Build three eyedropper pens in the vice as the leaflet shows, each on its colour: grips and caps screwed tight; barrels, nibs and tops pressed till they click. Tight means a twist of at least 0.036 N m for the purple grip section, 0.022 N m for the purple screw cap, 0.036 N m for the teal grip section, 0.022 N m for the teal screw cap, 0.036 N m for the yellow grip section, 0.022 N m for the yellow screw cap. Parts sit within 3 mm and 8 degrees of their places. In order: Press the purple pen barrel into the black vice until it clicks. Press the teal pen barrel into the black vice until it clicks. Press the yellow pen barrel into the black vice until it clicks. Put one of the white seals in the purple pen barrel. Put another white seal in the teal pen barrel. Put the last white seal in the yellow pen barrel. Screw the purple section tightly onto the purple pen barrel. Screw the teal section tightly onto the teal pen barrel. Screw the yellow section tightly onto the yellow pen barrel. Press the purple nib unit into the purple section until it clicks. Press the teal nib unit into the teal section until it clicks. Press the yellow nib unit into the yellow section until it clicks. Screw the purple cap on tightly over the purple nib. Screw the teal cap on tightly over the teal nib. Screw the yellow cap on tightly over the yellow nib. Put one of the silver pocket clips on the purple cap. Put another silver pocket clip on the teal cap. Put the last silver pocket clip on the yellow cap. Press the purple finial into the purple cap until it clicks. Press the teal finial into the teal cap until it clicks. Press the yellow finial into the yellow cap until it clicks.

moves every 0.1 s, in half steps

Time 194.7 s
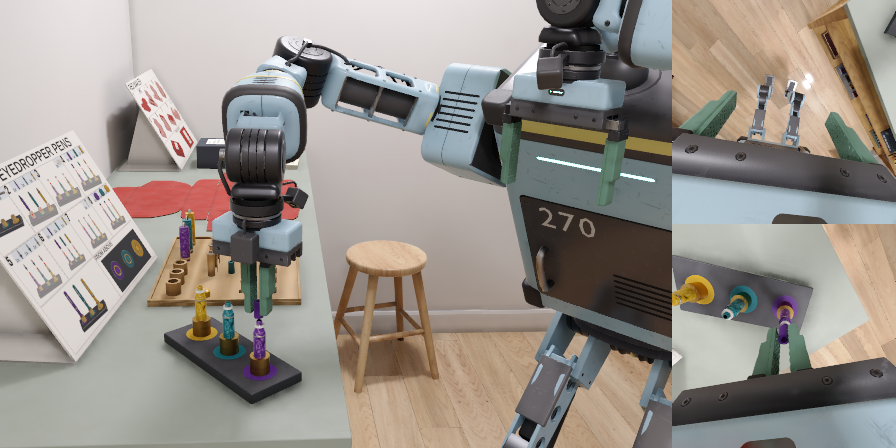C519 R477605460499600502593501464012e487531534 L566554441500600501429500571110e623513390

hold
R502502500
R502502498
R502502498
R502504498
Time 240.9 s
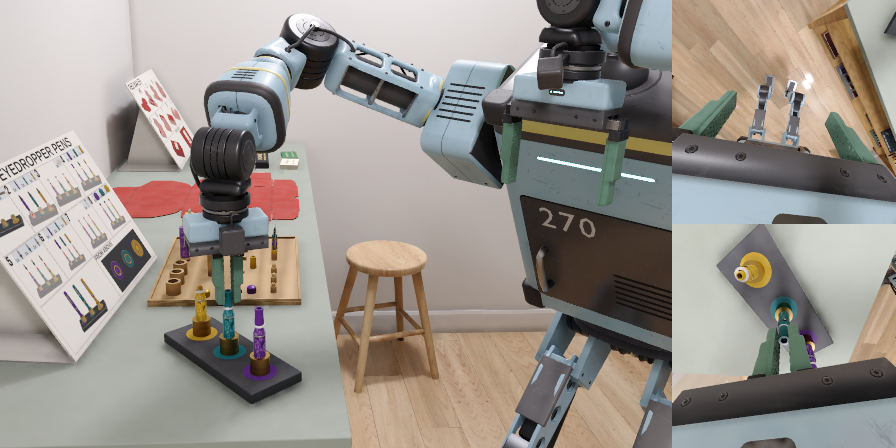C519 R464607474499600502596501528012e489523541 L566554441500600501429500571110e623513390

R500502500500560502500
R500502500500532500500
R500502500500510500500
hold
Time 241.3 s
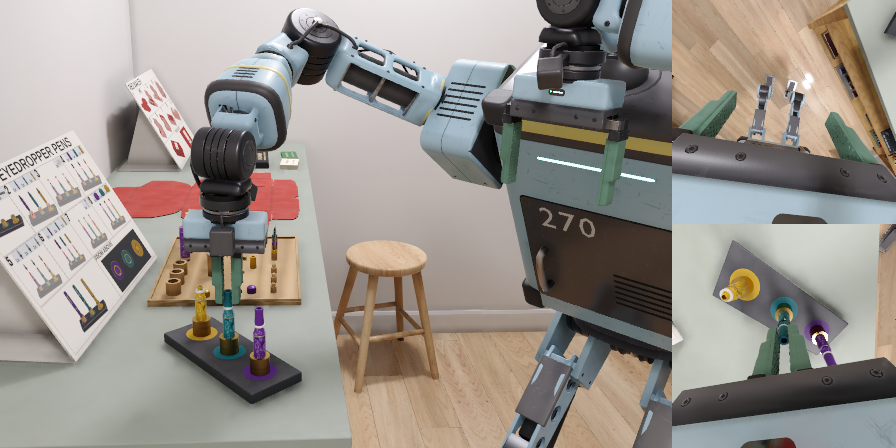C519 R464607474499600502600501500012e490521540 L566554441500600501429500571110e623513390

hold
R500500500500476500510
R500500500500450500507
R498500500500424500500
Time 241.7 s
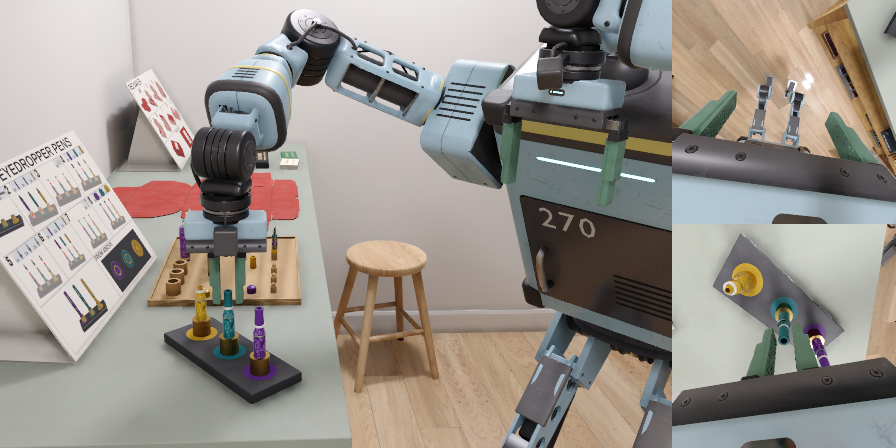C519 R464607474498600502598501518019e489522540 L566554441500600501429500571110e623513390

R500500500500404498500
R500500500500394498500
R500500500500394500500
R500500500500394500500
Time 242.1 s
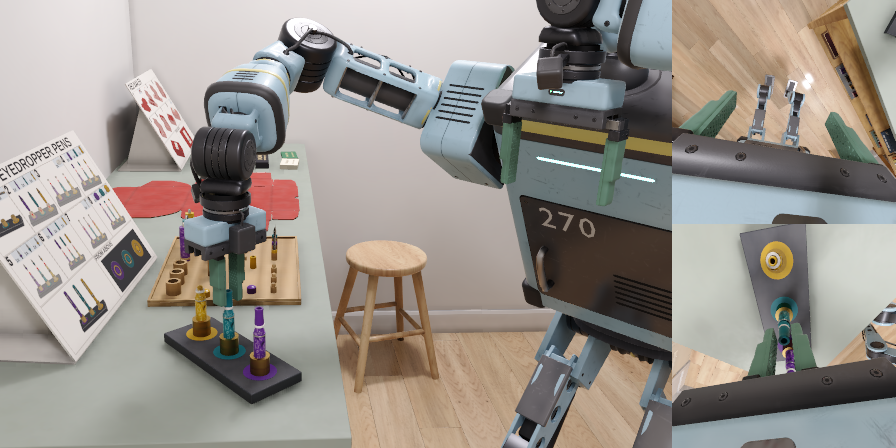C519 R464607474498600501559500581019e488525543 L566554441500600501429500571110e623513390

R500500500500394498500
R498500500502392500500e493520509
R500500500502392500500
R500500500500394498500
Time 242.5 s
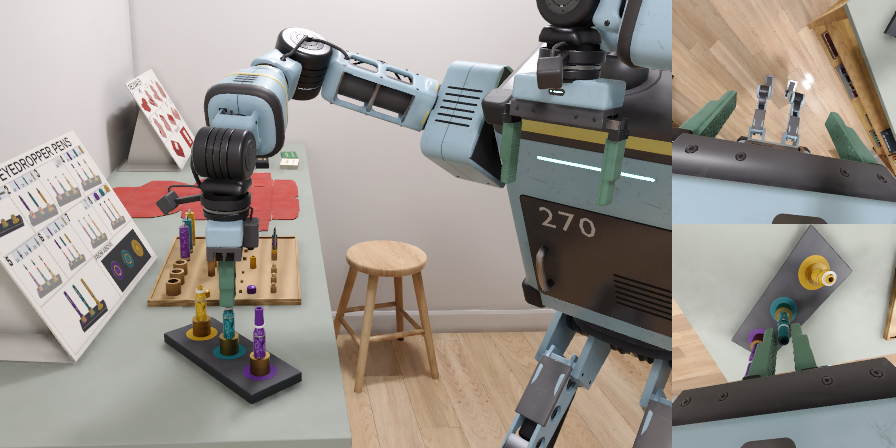C519 R464607474498600501482498598019e487529544 L566554441500600501429500571110e623513390

R500500500500394498500
R500500500500394500500
R500502500500394500500
R500500500502394500500
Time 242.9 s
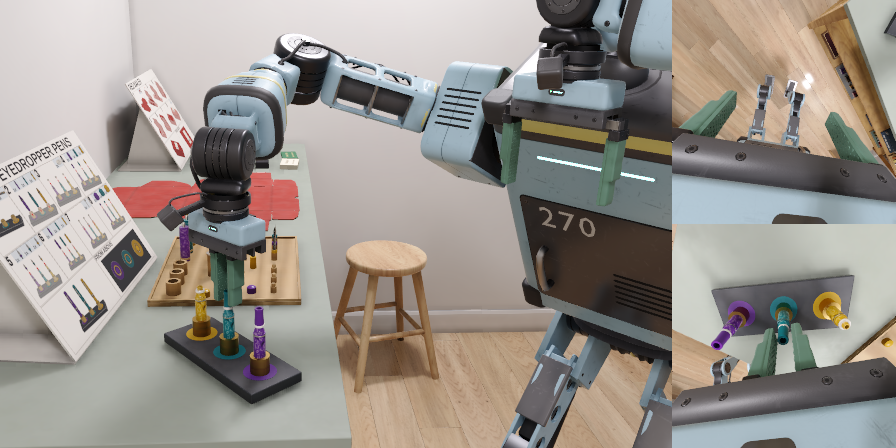C519 R464607474499600500416499555019e486531545 L566554441500600501429500571110e623513390

R500500498502394500500
R500500500500392498500
R500500500500392498500e497514504
R500500500500392500500
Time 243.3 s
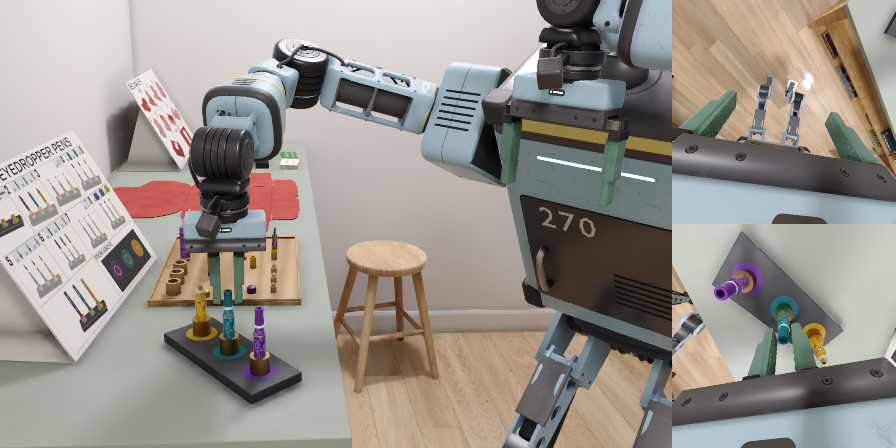C519 R464607474499600501403500477019e485533546 L566554441500600501429500571110e623513390

R500500500500394500500
R502500500502394500500
R500500500502396500500
R500500500500416500500
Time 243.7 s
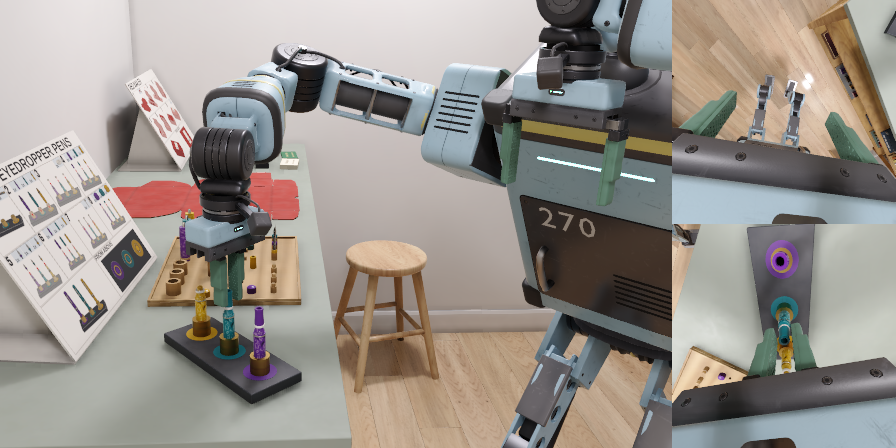C519 R464607474499600502449501414019e485535546 L566554441500600501429500571110e623513390

R500500500500442500490e499508506
R500500500500488500500
R500500500500532500500
R500502500500568500500
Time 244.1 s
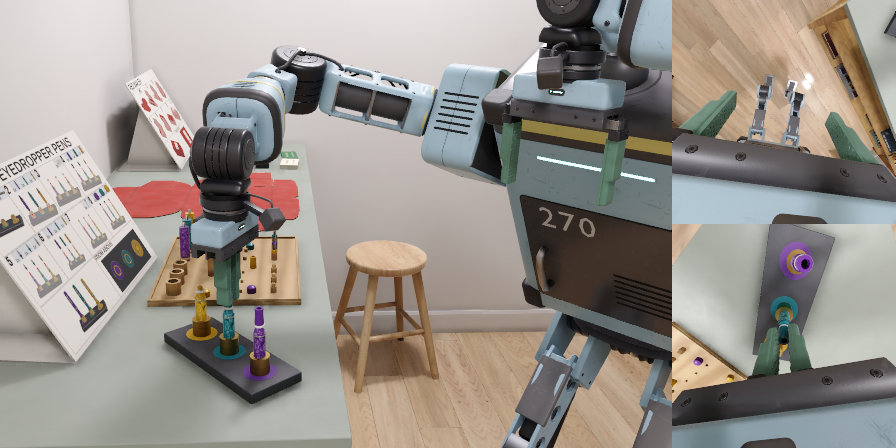C519 R464607474499600501460501408012e485535546 L566554441500600501429500571110e623513390

R500502500500590500500
R500502500500596500497e500500498
R500502500500598502497
R500502500500598502505
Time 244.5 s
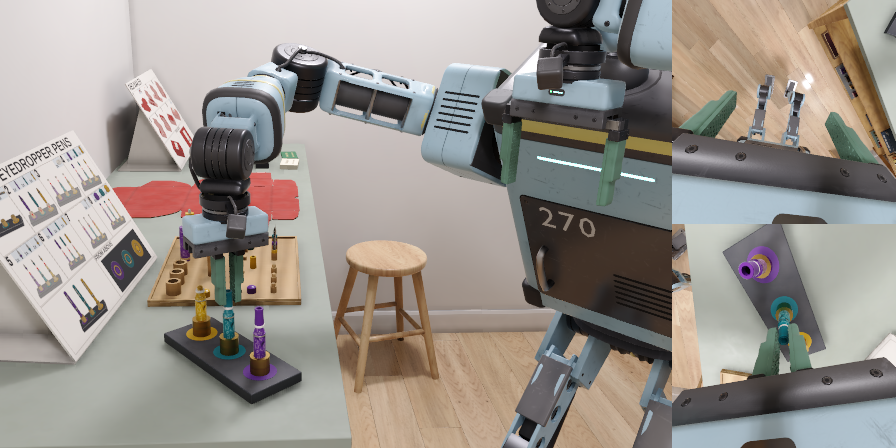C519 R464607474499600501410500456012e485534546 L566554441500600501429500571110e623513390

R500502500498598500500
R500502500498598500500
R500502500500598500500
R500502500500598500500
